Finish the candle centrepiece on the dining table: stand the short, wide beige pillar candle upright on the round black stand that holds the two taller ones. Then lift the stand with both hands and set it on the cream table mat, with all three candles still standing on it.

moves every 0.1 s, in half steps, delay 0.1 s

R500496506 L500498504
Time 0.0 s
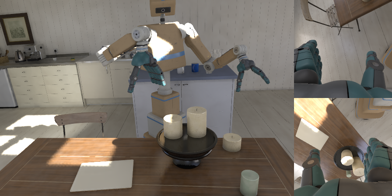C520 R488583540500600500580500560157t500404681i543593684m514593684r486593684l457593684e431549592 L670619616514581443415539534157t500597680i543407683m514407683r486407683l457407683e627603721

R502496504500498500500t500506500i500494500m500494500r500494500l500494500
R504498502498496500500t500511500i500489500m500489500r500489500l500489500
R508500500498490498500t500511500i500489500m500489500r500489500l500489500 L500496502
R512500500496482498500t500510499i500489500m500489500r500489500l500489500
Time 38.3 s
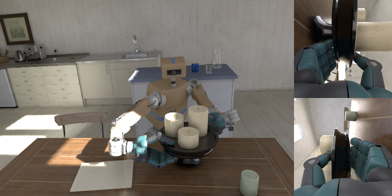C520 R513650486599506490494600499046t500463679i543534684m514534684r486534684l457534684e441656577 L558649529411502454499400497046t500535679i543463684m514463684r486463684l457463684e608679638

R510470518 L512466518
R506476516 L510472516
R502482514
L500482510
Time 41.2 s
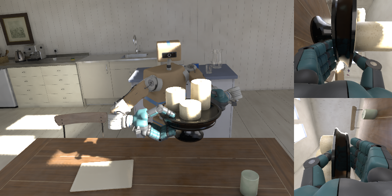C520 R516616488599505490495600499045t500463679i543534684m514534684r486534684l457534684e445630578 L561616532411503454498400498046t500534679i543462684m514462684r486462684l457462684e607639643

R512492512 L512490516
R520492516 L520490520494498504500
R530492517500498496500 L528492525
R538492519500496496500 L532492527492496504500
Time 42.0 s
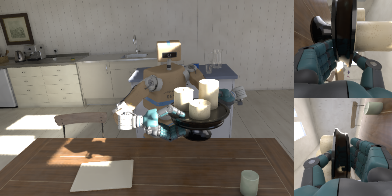C520 R531619492600505494495600499046t500463679i543534684m514534684r486534684l457534684e449636577 L574619538414502449499400498046t500534679i543462684m514462684r486462684l457462684e615649648

R562504521500494496500 L555502531494494502500
R564506521502496496500 L555504531492496504500
R564506521502496496500 L557506531492496504500
R564506519500494496500 L555506529492494502500
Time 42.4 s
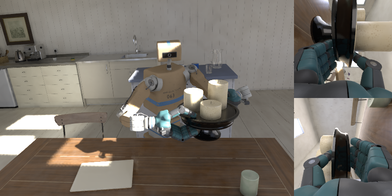C520 R546623495600505498495600499046t500463679i543534684m514534684r486534684l457534684e457641575 L587622543416502446499400497046t500534679i543462684m514462684r486462684l457462684e621654654

R564508517500494496500 L554508527492494502500
R562512517502496498500 L554510527494496504500
R562514517502496498500 L552512525494496504500
R560514517502494496500 L552514525492494502500
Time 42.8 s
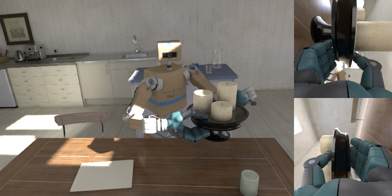C520 R558627498600505502495600498046t500463679i543534684m514534684r486534684l457534684e464645574 L598627546418502443499400497046t500534678i543462684m514462684r486462684l457462684e626656658

R560518515502494496500 L550516525492494502500
R560522515502496496500 L550518525494494502500
R554526515502496496500 L544524523
R546528515502496498500 L538528521492496502500
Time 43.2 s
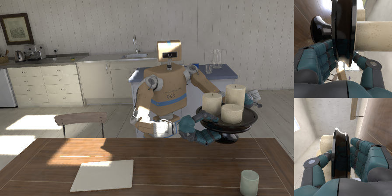C520 R574635500600505506495600498046t500463679i543534684m514534684r486534684l457534684e477650573 L611634551421503439499400497046t500534678i543462684m514462684r486462684l457462684e632660664

R534532513 L528530517
R524532512502498496500 L520530516
R512530510 L510526512494498502500
R506524508 L504522510
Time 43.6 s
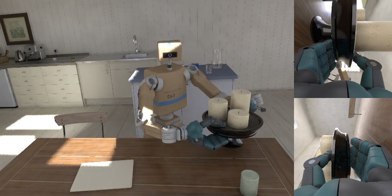C520 R581644502600505508495600498046t500463679i543534684m514534684r486534684l457534684e483654574 L617644553422502438499400497046t500534678i543462684m514462684r486462684l457462684e633663668

R502516506 L500516510
R502512506 L500510508
R500508506 L500506508
R498504506 L498502508
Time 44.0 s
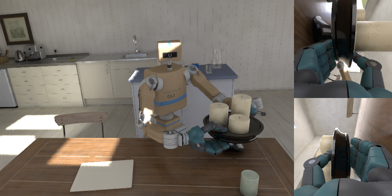C520 R582650502600505509495600498046t500463679i543534684m514534684r486534684l457534684e484656574 L618650553422502437499400497046t500534678i543462684m514462684r486462684l457462684e632665669

R498500506t500524493l500484496 L498498508
R498498506 L498496508
R498498506 L498496508
R498496506 L498496508
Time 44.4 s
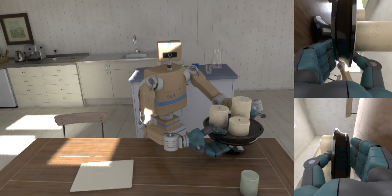C520 R582653502600505509495600498046t500463679i543534684m514534684r486534684l457534684e485656575 L618652553422502437499400497046t500534679i543462684m514462684r486462684l457462684e632666669

R498496506 L498494508
L498496506
R498494504502500498500
hold
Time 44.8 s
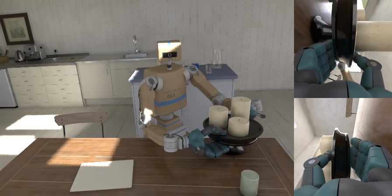C520 R582654502600504509496600498045t500463679i543534684m514534684r486534684l457534684e485656575 L617653553422503437499400498046t500534679i543462684m514462684r486462684l457462684e632666669

hold
R500498506t500512497i500493498m500492498r500492498l500492498 L500498506
R500500506t500501500i500501500m500501500r500501500l500501500 L500500508
Rt500499500
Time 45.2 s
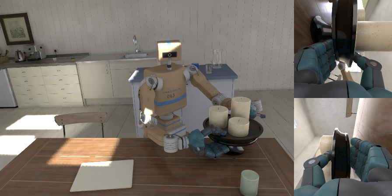C520 R582654502600504509496600498046t500462679i543534684m514534684r486534684l457534684e485656575 L617653553422503437498400498046t500535679i543463684m514463684r486463684l457463684e632665668

Rt500499500i500502500m500502500r500502500l500502500
Rt500498500i500502500m500502500r500502500l500502500
Rt500498500i500503500m500503500r500503500l500503500 L500498506
Rt500491500i500509500m500510500r500509500l500509500
Rt500483500i500513500m500514500r500514500l500514500
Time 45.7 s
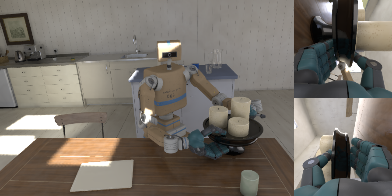C520 R582654502600503509497600499052t500460680i543537684m514537684r486537684l457537684e486656575 L617653553422503437498400498046t500535679i543463684m514463684r486463684l457463684e632665668

Rt500481501i500514500m500515500r500514500l500514500
Rt500488501i500510500m500510500r500510500l500510500
Rt500494501 L500498506
Rt500499500
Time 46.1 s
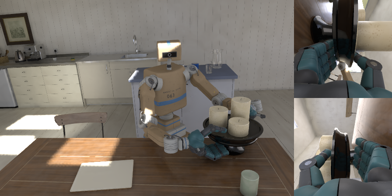C520 R582654502600503509497600499081t500445680i543551684m514551684r486551684l457551684e486657575 L617653553422503437498400497047t500536679i543464684m514464684r486464684l457464684e632665668

R498494500500502500500 Lt500478493i500512497m500512497r500512497
R496494494500504500500
R492492482500510500500
R487492470500514500500
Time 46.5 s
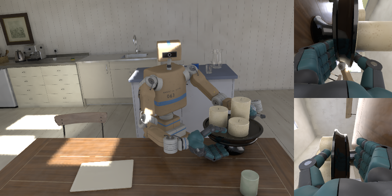C520 R581654499600503505497600500083t500444681i543553684m514553684r486553684l457553684e486656575 L618653553422503438498400498047t500536679i543464683m514464683r486464683l457464683e632665668

R479494456500520502500
R471492443500526502500
R457494435502530504500
R445494431504530506500
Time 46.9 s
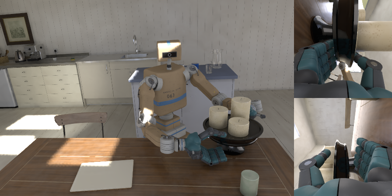C520 R576654488599504491496600501083t500444681i543553684m514553684r486553684l457553684e484655574 L618653553422503437499400498047t500536679i543464683m514464683r486464683l457464683e632665668

R429494435506530510500
R419492443508528512500
R409492454512524516500
R405490464514520518500
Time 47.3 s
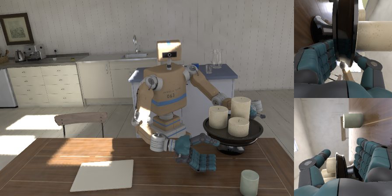C520 R560654474595513471489599508083t500444681i543553684m514553684r486553684l457553684e476652574 L618653553422503437499400498047t500536679i543464683m514464683r486464683l457464683e632665668

R399490472516518518500
R398494480518518520500
R398496486520518520500
R398498490520520520500
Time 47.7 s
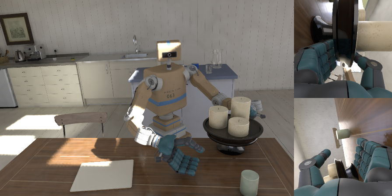C520 R538654467587531461477594524083t500444680i543553684m514553684r486553684l457553684e465646574 L618653553422503437499400498047t500536679i543464683m514464683r486464683l457464683e632665668

R396500494520520520500
R398500498518522520500
R398500500518524520500
R398500500518524518500
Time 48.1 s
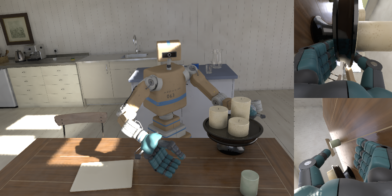C520 R512655464572551454469584545083t500444680i543553684m514553684r486553684l457553684e451637576 L618653553422503437499400498047t500536679i543464683m514464683r486464683l457464683e632665668

R398502504518524518500
R398504506518526518500
R398502508516528518500
R398500510514528518500
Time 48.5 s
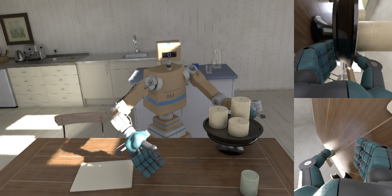C520 R489657464555566449469573562083t500444680i543553684m514553684r486553684l457553684e443631579 L618653553422503437499400498047t500536679i543464683m514464683r486464683l457464683e632665668

R396498512512528518500
R396498512512530518500
R396498514510530516500
R398498516510530516500
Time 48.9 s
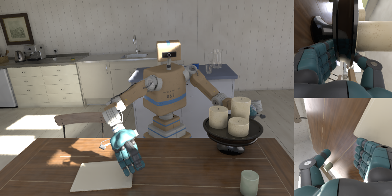C520 R466658466535577446476563574083t500444680i543553684m514553684r486553684l457553684e436625583 L618653553422503438499400498047t500536679i543464683m514464683r486464683l457464683e632665668

R398498518508530516500
R400500518506528516500
R404502516506524514500
R414506516504520510500
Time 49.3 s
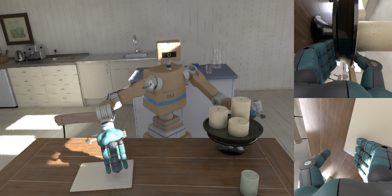C520 R444659468515583446486556582083t500444680i543553684m514553684r486553684l457553684e432620586 L618653553422503437499400498047t500536679i543464683m514464683r486464683l457464683e632665668

R430512513502516508500
R442516511502512506500
R458514511500508504500
R472512508500504504500
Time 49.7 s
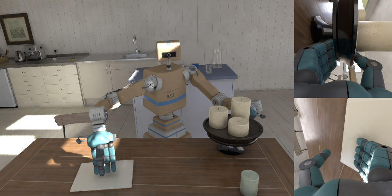C520 R431663469507584446492554584083t500444680i543553684m514553684r486553684l457553684e430620588 L618653553422503438499400498047t500536679i543464683m514464683r486464683l457464683e632665668

R482506508 Lt500477492i500511498m500511498r500511498
R492504508
R494500508
hold
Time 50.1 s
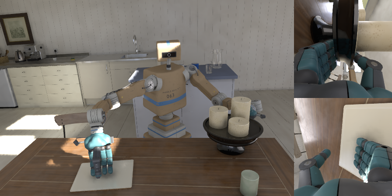C520 R428665469506584447491554584083t500444680i543553684m514553684r486553684l457553684e430620588 L618653553422503437498400497047t500536679i543464683m514464683r486464683l457464683e632665668

hold
hold
R502496506
R500502506
R500506508
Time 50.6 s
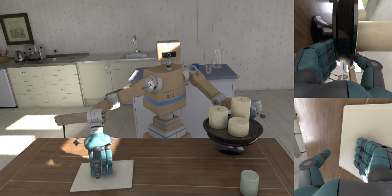C520 R428666469506584447491554584083t500444680i543553684m514553684r486553684l457553684e430621588 L618653553422503437498400497047t500536679i543464683m514464683r486464683l457464683e632665668

R500508508
R500506506
R500506506
R500506508
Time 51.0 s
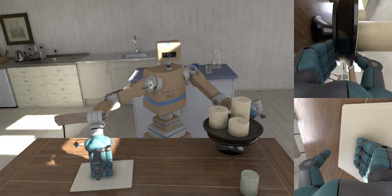C520 R428668469505584446491554584083t500444680i543553684m514553684r486553684l457553684e430622588 L618653553422503437498400497047t500536679i543464683m514464683r486464683l457464683e632665668

R500512508
R500498504 L500492504500500500500
R500496504i500502500m500502500r500502500l500502500
Ri500502500m500502500r500502500l500502500
